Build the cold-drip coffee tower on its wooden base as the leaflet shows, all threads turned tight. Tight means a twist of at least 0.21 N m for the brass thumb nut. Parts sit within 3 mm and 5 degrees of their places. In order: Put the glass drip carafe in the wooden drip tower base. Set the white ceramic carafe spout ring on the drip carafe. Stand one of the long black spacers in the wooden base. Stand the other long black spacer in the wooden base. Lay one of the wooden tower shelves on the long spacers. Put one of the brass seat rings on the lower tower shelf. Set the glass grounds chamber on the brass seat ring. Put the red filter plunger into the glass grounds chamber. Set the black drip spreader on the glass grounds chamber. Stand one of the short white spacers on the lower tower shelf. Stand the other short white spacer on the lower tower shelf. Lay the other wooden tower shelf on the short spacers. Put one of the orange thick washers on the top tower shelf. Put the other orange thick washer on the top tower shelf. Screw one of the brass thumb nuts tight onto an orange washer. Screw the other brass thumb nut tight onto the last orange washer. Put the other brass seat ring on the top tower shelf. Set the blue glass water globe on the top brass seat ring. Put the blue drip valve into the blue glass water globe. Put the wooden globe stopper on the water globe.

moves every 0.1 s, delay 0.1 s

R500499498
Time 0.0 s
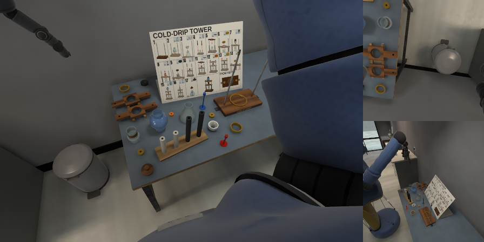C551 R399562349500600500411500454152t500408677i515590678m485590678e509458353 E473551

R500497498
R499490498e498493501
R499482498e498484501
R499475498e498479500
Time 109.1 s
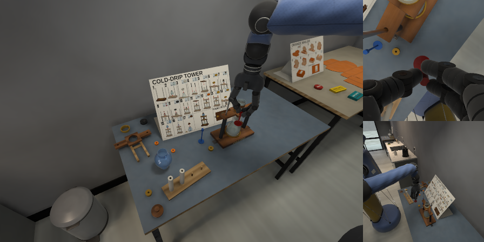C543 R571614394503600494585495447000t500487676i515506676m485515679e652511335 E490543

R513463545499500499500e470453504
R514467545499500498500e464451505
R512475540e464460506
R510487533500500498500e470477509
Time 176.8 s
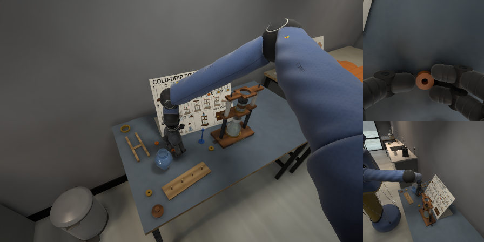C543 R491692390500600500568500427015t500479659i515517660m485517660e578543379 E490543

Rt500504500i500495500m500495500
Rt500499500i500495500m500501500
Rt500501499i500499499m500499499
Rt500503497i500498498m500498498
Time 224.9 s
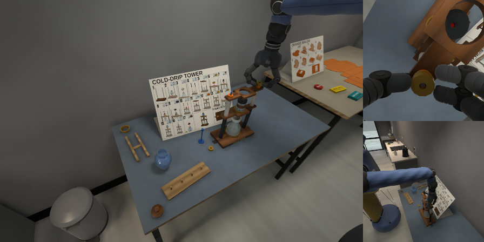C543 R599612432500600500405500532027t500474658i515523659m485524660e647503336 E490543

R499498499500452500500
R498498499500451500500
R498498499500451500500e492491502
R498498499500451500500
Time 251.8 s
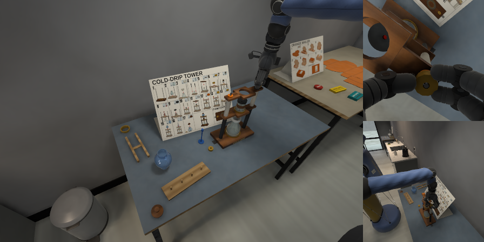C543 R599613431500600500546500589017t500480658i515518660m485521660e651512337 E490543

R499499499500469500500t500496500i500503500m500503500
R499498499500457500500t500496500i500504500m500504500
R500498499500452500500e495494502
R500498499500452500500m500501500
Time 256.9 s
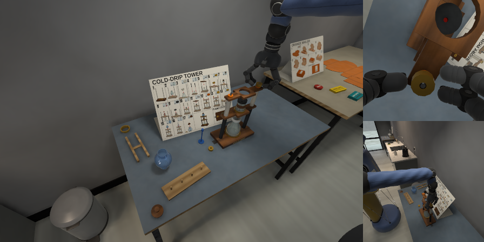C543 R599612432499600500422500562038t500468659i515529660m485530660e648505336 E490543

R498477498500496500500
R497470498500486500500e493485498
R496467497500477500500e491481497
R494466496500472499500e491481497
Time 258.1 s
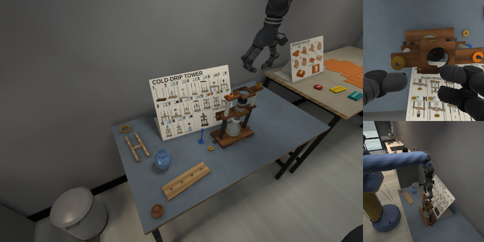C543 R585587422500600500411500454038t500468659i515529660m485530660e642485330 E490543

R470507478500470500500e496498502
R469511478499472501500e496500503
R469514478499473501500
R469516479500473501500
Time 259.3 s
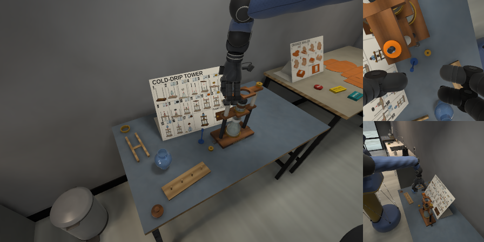C543 R550612398501600500515500401038t500468659i515529660m485530660e634490340 E490543

R486528489500491500500e501528516
R489534491e499524515
R490537492e499526515
R492538494e505536515
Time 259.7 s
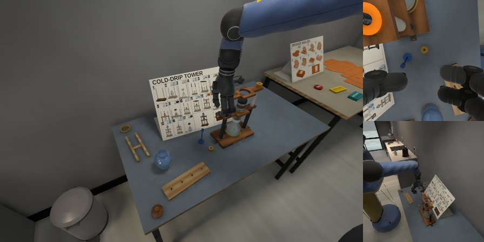C543 R545627394501600500523500403038t500468659i515529660m485530660e633501347 E490543

R496538496e505537514
R499539498e502530512
R499539498e500525510
R499539498e502532510
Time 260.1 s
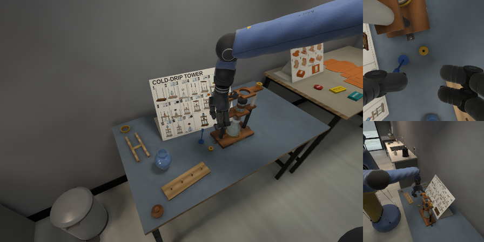C543 R544645393501600500522500402038t500468659i515529660m485530660e633514353 E490543

R499539498e506539509
R500539499
R500539499
R499539499
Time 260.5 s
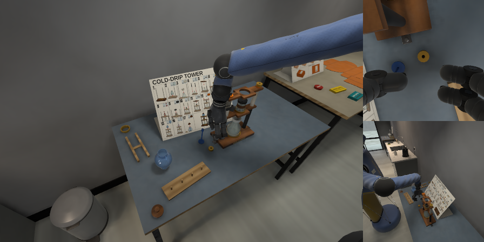C543 R544663394501600500522499402038t500468659i515529660m485530660e632528357 E490543

R499539498
R500539498e502539505
R500536498e504538503
R500529499
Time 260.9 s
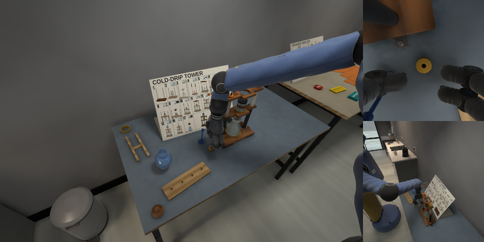C543 R545680393501600500522499402038t500469659i515529660m485530660e632542360 E490543

R499518499
R499507498
hold
hold
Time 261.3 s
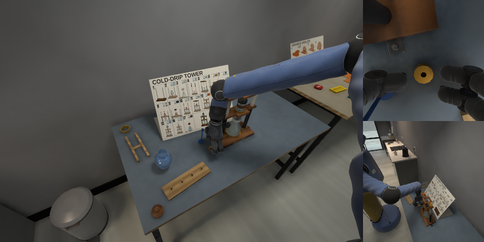C543 R544685393501600500522500402038t500469659i515529660m485530660e631545360 E490543

hold
R499506501
R498514503
R498516502
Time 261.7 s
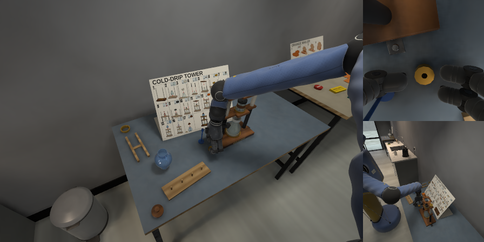C543 R544689394501600500522500402038t500469659i515529660m485530660e630547361 E490543

R499513500
R500506499
hold
hold
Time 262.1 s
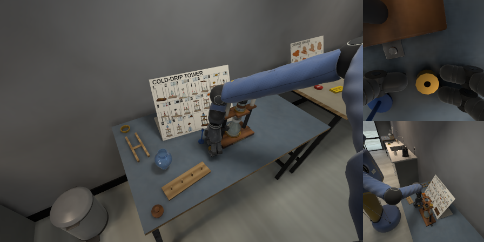C543 R544692394500600500522500402038t500469659i515529660m485530660e629549362 E490543

R499499499
R499499499
hold
Rt500505500i500496500m500496500
hold
Rt500505500i500496500m500496500
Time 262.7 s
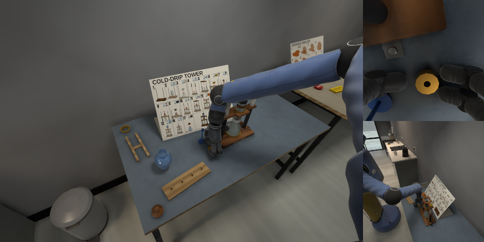C543 R544692394500600500522500402035t500471659i515528660m485528660e629550362 E490543

Rt500503500i500496500m500496500
Rt500502500i500496500m500496500
Rt500502500i500496501m500496501
Rt500503500i500496501m500496501
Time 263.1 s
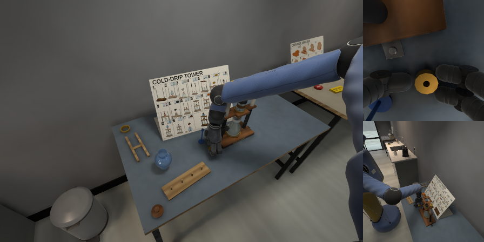C543 R544692394500600500522500402026t500475659i515523660m485524660e629550362 E490543

Rt500503500i500495500m500495500
Rt500504500i500495500m500495500
Rt500499500i500495500m500500499
Rt500501499i500499499m500499499
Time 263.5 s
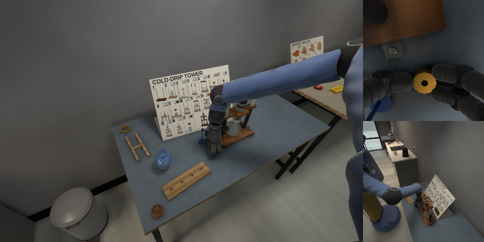C543 R544692394500600500522500402020t500477659i515519661m485521661e629549362 E490543

Rt500503498i500499498m500497498
hold
Rt500504498i500498499m500496499
R500494497
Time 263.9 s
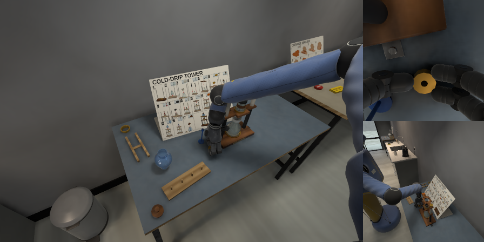C543 R544693394500600500522500402020t500477658i515519660m485521660e629550362 E490543

R501486492
R501477486e511489493
R502471480e513485491
R502464481i500497499m500496498e514481490
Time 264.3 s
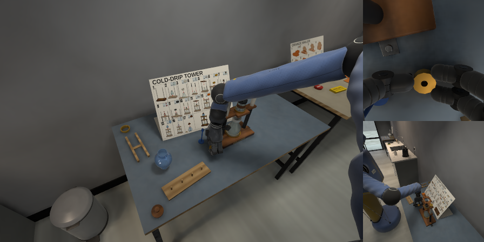C543 R545686390500600501522500402020t500477658i515518660m485520660e634545359 E490543

R500456489t500504498m500495498e510477491
R497447495499500500500t500505498e508472491
R495439497e507469490
R495439498499499500500i500497499e506470490
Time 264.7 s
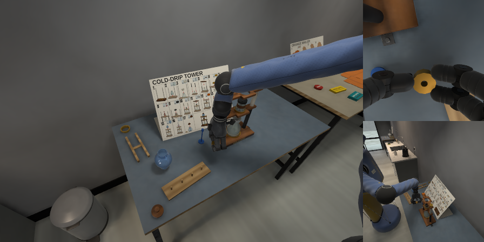C543 R545666386500600501522501402019t500477658i515518660m485520660e638533354 E490543

R496447498499497500500e504474491
R497455499499492499500
R497461500500482499500
R497461500500475500500
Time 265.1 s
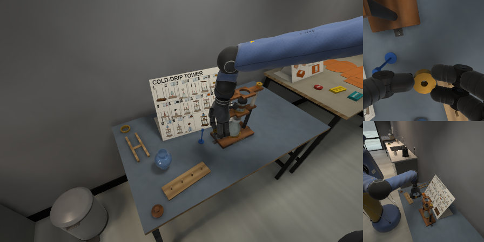C543 R544645386500600501532500405019t500477658i515518660m485520660e639522351 E490543

R497459500499471500500e501477492
R497456500499469500500e499473491
R496455500500469500500
R497455500500469500500
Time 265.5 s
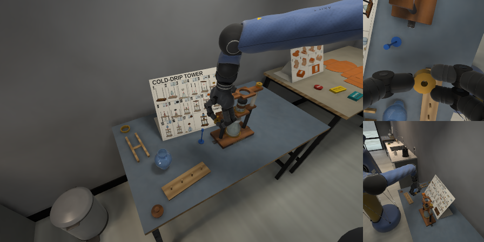C543 R543627386499600500570501428019t500477658i515518660m485520660e639510347 E490543

R498455501500469499500
R500457503500469499500
R502460505499469500500e499479490
R505465508499469500500e498473487
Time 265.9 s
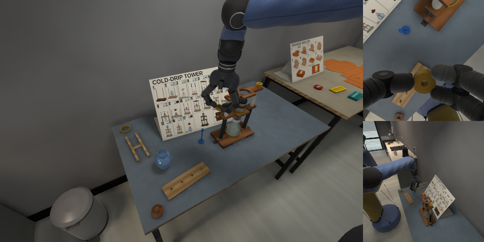C543 R543608387500600501595500468019t500477658i515518660m485520660e639501342 E490543

R509471511500469500500e493461482
R512478513500469500500e493463482
R515483515500470500500e498480488
R517490518500473500500e502495494
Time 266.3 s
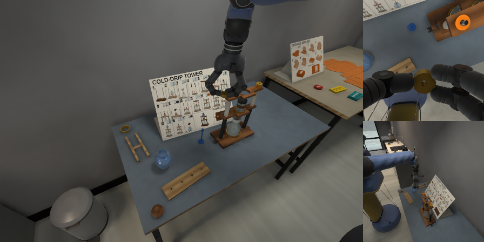C543 R548597393500600500599500514019t500477658i515518660m485520660e637487335 E490543

R518496519501476500500e503500497
R520501519501476499500
R520504519501475499500
R517508517500477500500
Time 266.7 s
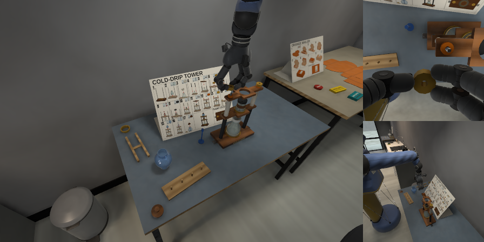C543 R556597401500600500586500550019t500477658i515518660m485520660e638487334 E490543

R513510513500483500500
R509513508501490500500
R505516504
R502514501e504515507
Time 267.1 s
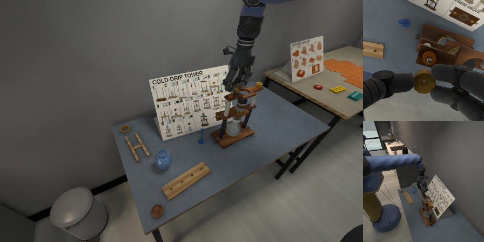C543 R562602407500600500573500568019t500477658i515518660m485520660e640490335 E490543

Re502511505
hold
R499498498
hold
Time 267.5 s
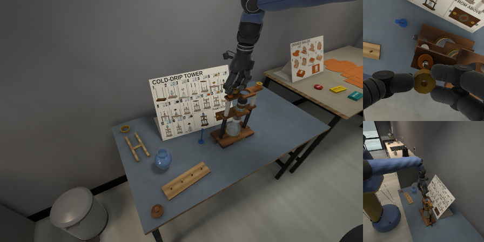C543 R562605408500600500573500568019t500477658i515518660m485520660e640492336 E490543

hold
hold
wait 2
R497500502500500499500
R494502505
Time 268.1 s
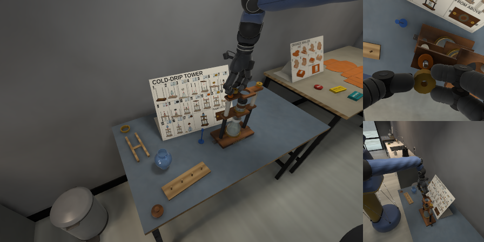C543 R562605408500600500573500568019t500477658i515518660m485520660e639492337 E490543

R493504506500500499500
R495504505501500499500
R497501502
hold
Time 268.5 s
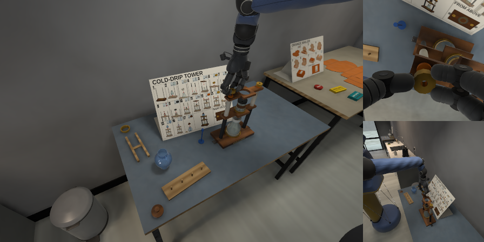C543 R560608410501600500573499568019t500477658i515518660m485520660e637492339 E490543

hold
hold
hold
R499499499
R498500499
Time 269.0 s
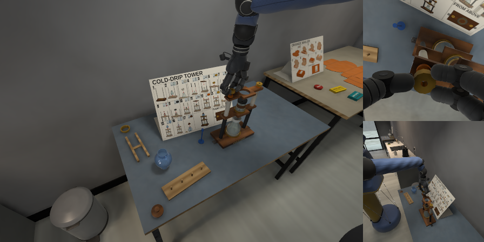C543 R560608411501600501573499568019t500477658i515518660m485520660e637492339 E490543

R498501499
R499502499
R499502498
R499502498
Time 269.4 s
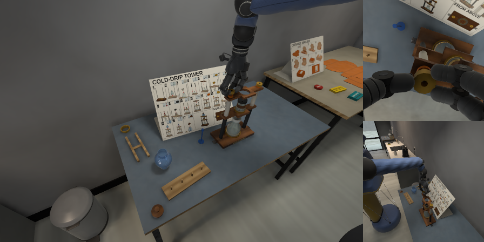C543 R560609411501600501573498568019t500477658i515518660m485520660e637493340 E490543

R499503499
R499503499
hold
hold
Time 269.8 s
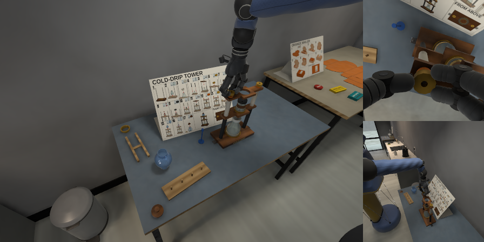C543 R560611411501600501573498568019t500477658i515518660m485520660e637494340 E490543

R499499498499507501500
R499499498499515501500
R499499498500524501500
R499499498500533500500e504508502
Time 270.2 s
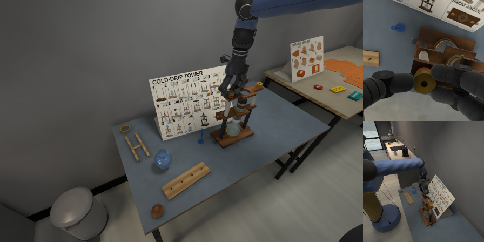C543 R560611411500600500583500556019t500477658i515518660m485520660e638496340 E490543

R499499497500541500500
R499499497500546500500e503510503
R499499497500548500500t500504499i500496498m500494498
R498499497500549499500
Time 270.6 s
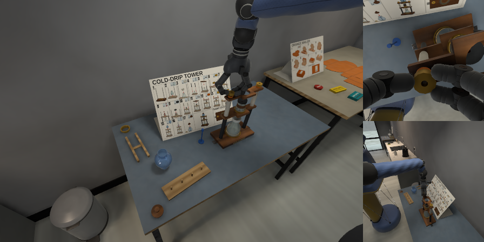C543 R560611411500600500600500497019t500477658i515519660m485520660e639499341 E490543

R498499497500549499500e503510503
R498499497500549500500
R498499496500549500500e504509502
R498499497500548499500e503508502
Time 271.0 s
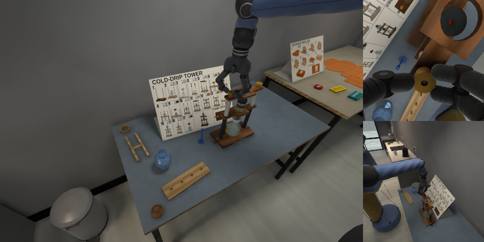C543 R560611410500600500572500430019t500477659i515519660m485519660e640502342 E490543

R497499497500548499500
R497499497501549500500e502510503
R497499497501549500500
R497499497500549499500
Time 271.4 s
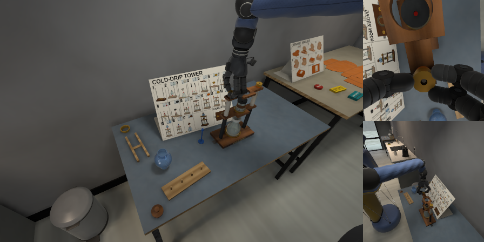C543 R560611410500600500507500400018t500477659i515519660m485517659e641505342 E490543

R497499497500548499500i500495498m500500499e501508503
R497499498500548500500
R497499498500549500500
R497499498500549499500i500497498m500499500e501508503
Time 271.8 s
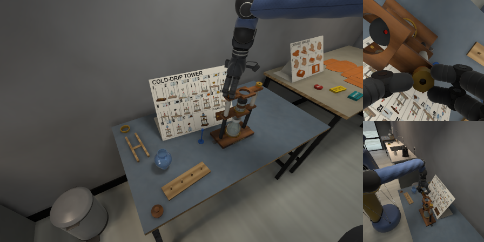C543 R560611410500600500439500421019t500476659i515518660m485516658e642509343 E490543

R497500498500548499500e498499501
R497499498501547499500e497492499
R497499498501545499500
R497499498500546500500e501504501
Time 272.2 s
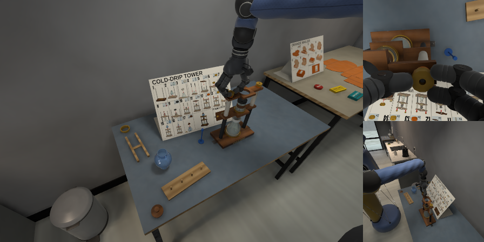C543 R560611411500600500402500480018t500475659i515517659m485516659e641507343 E490543

R497500498500547500500i500498499
R497499498500548500500
R497499498500547500500e502507502
R497499498500545499500e497492499
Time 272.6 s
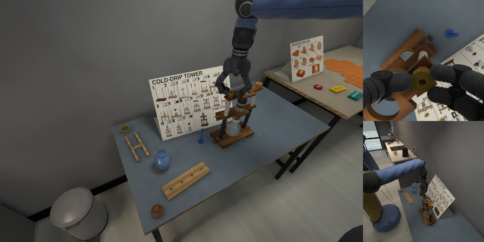C543 R560611411500600500413500549018t500475659i515517659m485516659e642509344 E490543

R497499498500546499500i500499500e496491499
R497499498501547499500t500506497
R497499498501548499500
R497500498500549500500e502508502
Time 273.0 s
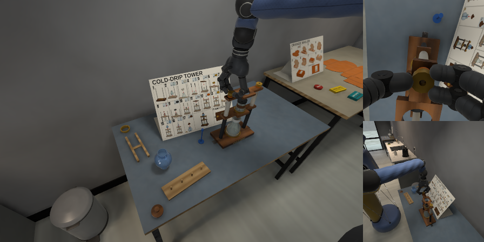C543 R560611411500600500464500593019t500476659i515517659m485517659e642508343 E490543

R497500499500548500500m500496499
R497499499500532500500
R497499499500513500500
hold
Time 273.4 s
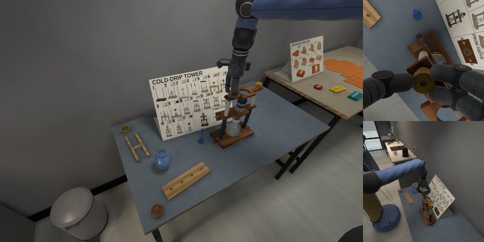C543 R560611411500600500519500598019t500476659i515517660m485518659e643510344 E490543

hold
R497499497500497500500m500497499e498496500
R497499496500494500500t500502499i500499500m500498499e498494499
R497499497500489500500t500499500i500500499m500499500e498495499
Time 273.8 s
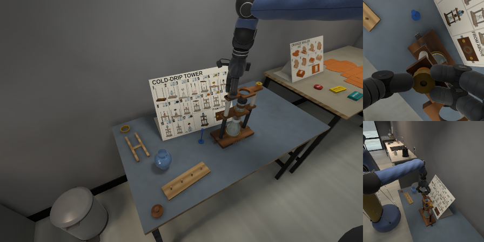C543 R560611410500600500517500598019t500477659i515518660m485519660e642508343 E490543

R497499497499482500500t500497500i500501500m500501500
R498499497499469500500t500496500i500503500m500502500
R498500498500458500500t500496500i500504500m500503500e499497500
R499499499500453500500t500498500
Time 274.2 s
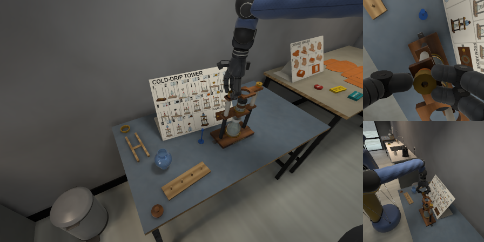C543 R560611410500600500482500598024t500474659i515520660m485522660e642506343 E490543

R500498499500452500500e498495499
R500499499500452500500i500502500m500501500
R500498499500453500500t500501500i500502500m500501500e498495499
R500498500500453501500
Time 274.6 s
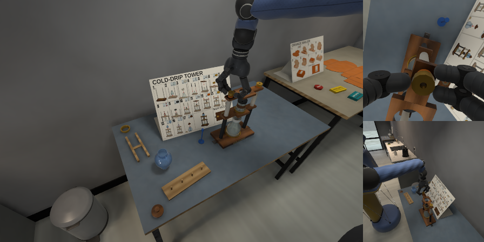C543 R560611410500600500421500561028t500472659i515523660m485523660e641503342 E490543

R499499500500452501500e498494499
R500500499500452500500t500501500
R499498499500453500500i500501500
R499498499500453500500e496494500
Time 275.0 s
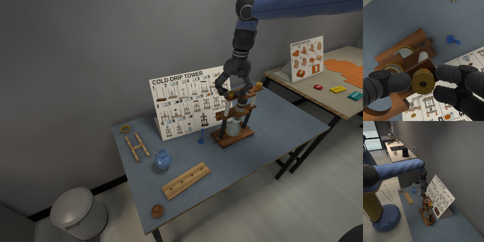C543 R560612411500600500400500494028t500474659i515524660m485524660e640501342 E490543

R499498500500453500500
R498498499500453500500e496493499
R498499499500453500500
R498498499500452500500e496493499
